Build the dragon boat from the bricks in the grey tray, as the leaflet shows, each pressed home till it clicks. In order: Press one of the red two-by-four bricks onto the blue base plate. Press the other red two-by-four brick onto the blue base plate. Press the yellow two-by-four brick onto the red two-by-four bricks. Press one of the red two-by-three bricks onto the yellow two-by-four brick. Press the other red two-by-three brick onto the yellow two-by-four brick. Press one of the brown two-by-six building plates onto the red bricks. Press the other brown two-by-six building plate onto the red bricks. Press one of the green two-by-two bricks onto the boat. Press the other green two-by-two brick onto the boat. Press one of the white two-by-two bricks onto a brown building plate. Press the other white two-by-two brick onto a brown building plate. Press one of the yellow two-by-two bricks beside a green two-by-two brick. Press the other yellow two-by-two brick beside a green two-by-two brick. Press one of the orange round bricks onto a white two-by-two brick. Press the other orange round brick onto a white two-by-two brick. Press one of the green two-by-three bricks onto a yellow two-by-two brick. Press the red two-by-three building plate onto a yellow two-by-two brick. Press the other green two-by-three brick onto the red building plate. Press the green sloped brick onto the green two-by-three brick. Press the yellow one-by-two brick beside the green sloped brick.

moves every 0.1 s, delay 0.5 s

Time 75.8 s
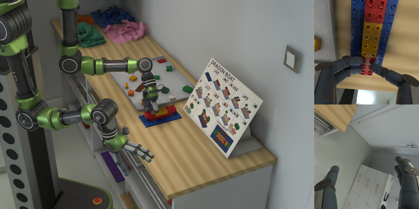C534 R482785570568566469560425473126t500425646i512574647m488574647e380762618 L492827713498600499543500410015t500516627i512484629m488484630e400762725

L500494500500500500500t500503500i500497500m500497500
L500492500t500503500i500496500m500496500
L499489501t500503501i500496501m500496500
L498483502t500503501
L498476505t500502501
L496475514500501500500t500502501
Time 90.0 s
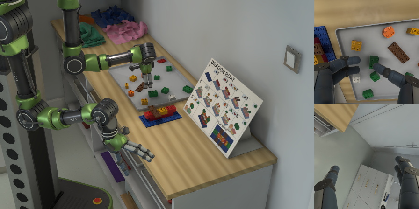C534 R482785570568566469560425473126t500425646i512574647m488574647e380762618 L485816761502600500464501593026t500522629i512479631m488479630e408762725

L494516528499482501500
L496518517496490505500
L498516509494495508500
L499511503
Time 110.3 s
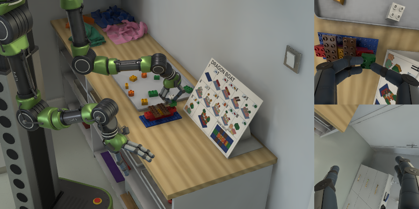C534 R482785570568566469560425473126t500425646i512574647m488574647e380762618 L518819724501600497590501543015t500516629i512485630m488485631e415762725

L499501500
L498502499500501500500
L498503499
L499503499
L499504500
L499504500
L497507500
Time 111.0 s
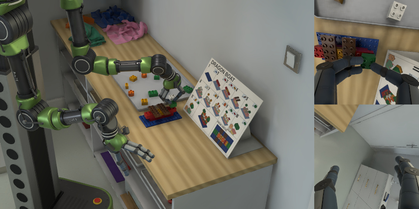C534 R482785570568566469560425473126t500425646i512574647m488574647e380762618 L518819724501600497590500543015t500516629i512485630m488485631e415762725

L496511501500500501500
L495513501m500504498
L494514500t500495499i500504499
Lt500495499i500505498m500505497
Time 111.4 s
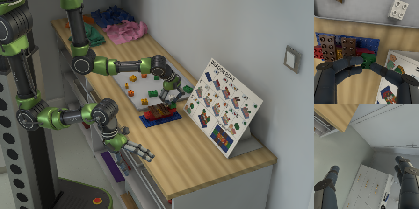C534 R482785570568566469560425473126t500425646i512574647m488574647e380762618 L518821723501600497591501542015t500516629i512485630m488485631e415762725

Lt500494498i500504499m500505498
hold
hold
L497505501t500497499i500502499m500502499
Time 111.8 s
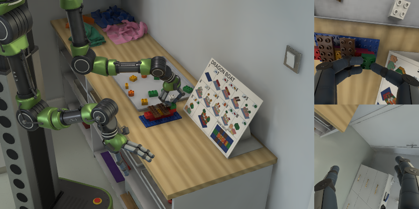C534 R482785570568566469560425473126t500425646i512574647m488574647e380762618 L518822723501600497591500542015t500516628i512484630m488484631e415762725

L499499501499500501500t500500501i500501500m500501500
L500496501499500500500t500501500i500498500m500498500
L500494501t500503500i500497500m500497500
L500492501t500504500i500496500m500496500
L499489500t500504501i500496501m500496500
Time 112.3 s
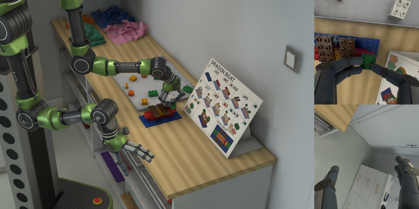C534 R482785570568566469560425473126t500425646i512574647m488574647e380762618 L518822723502600497591500542015t500516628i512484629m488484630e415762725

L498483501
L498478504500499500500t500502501
L497476513500496500500t500501501
L496478525500492500500t500501501
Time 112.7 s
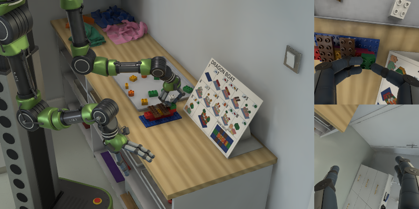C534 R482785570568566469561425473126t500425646i512574647m488574647e380762618 L518821723501600497591500542019t500518628i512483629m488483630e415762725

L494484543501486501500
L492491558501481501500
L490497571502477501500
L489502578502474501500
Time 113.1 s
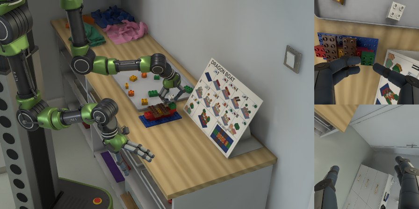C534 R482785570568566469560425473126t500425646i512574647m488574647e380762618 L518817724501600497591500542025t500521629i512480630m488479630e415762725

L488504580502474501500
L489505577502475501500
L490510566502479501500
L492515552501484501500
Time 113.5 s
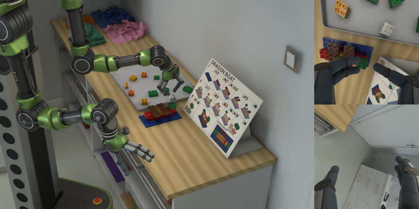C534 R482785570568566469560425473126t500425646i512574647m488574647e380762618 L516811738501600497583501556026t500522629i512480630m488479630e415762726

L495520534501490500500
L497521519501494500500
L498516508
hold
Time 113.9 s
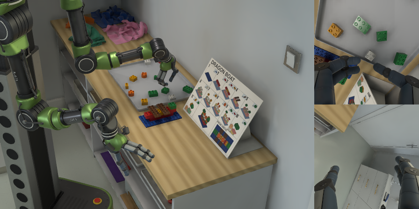C534 R482785570568566469560425473126t500425646i512574647m488574647e380762618 L513812760501600498567501575026t500522629i512480630m488479630e417762727

hold
L499500500
hold
hold
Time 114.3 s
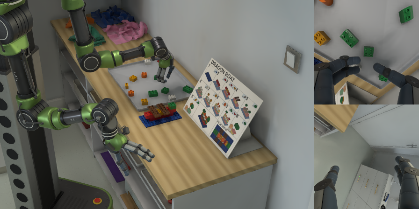C534 R482785570568566469561425473126t500425646i512574647m488574647e380762618 L511819774500600499555501584026t500522629i512480630m488479630e420762729

L499505500
L499511500
L498520500
L498526500500499500500
L498526500
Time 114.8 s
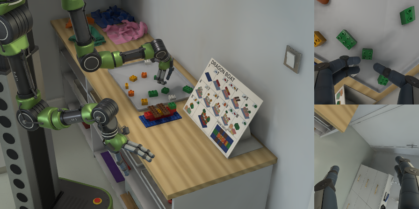C534 R482785570568566469560425473126t500425646i512574647m488574647e380762618 L511820774500600500554500584026t500522629i512480630m488479630e420762729

L499522500
L499514499
hold
hold
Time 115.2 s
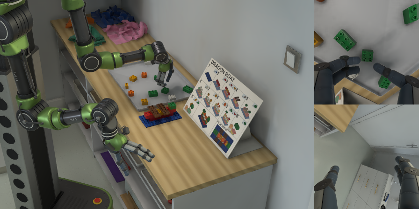C534 R482785570568566469561425473126t500425646i512574647m488574647e380762618 L511826774500600499554500584026t500522629i512480630m488479630e420761729

hold
hold
Lt500495500i500505500m500505500
hold
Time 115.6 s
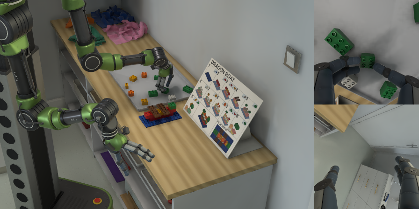C534 R482785570568566469561425473126t500425646i512574647m488574647e380762618 L511832774500600499554500584026t500522629i512480630m488479630e421761730

Lt500495500
Lt500495500i500505500m500505500
Lt500495500i500505500m500505500
Lt500497500i500502500m500502500
Lt500498498i500501499m500501499
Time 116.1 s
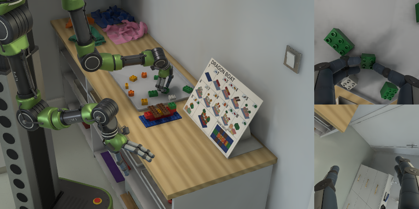C534 R482785570568566469560425473126t500425646i512574647m488574647e380762618 L511832774500600500554500584022t500520630i512481630m488481630e421761730

Lt500495497i500503498m500503498
Lt500494495i500504497m500504497
Lt500494496
hold
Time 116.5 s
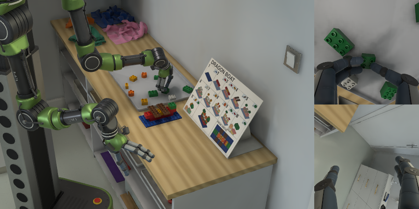C534 R482785570568566469560425473126t500425646i512574647m488574647e380762618 L510832774500600500554500584015t500516630i512485631m488485631e421761730

Lm500504498
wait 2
L499488500
L498477498
L496465490500502500500
L492461479500504500500
L485463461500507500500
L478470444500511500500
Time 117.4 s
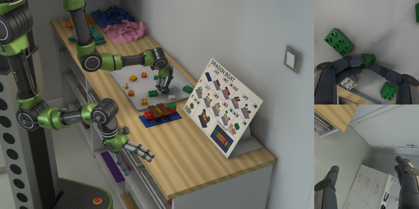C534 R482785570568566469560425473126t500425646i512574647m488574647e380762618 L510832774500600500553500584015t500516629i512485630m488485630e421761730

L474476430500514500500
L471480422500517500500
L469482418499520500500
L468483417499522500500
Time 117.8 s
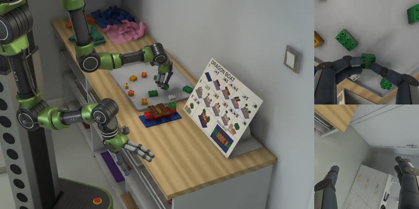C534 R482785570568566469561425473126t500425646i512574647m488574647e380762618 L510823771500600500555500584015t500516629i512485630m488485630e418762728

L469484418499523500500
L470486422499523500500
L475494433499521501500
L479502447498518501500
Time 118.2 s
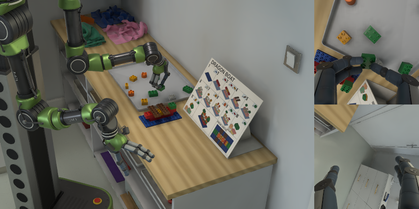C534 R482785570568566469560425473126t500425646i512574647m488574647e380762618 L503814752501600501566499575015t500516629i512485630m488485630e406762725

L487512465498513501500
L492518480
L496516491499504500500
hold
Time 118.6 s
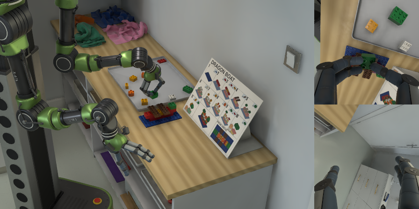C534 R482785570568566469560425473126t500425646i512574647m488574647e380762618 L492809722501600501584499555015t500516629i512485630m488485630e392760730

hold
hold
L499500500
hold
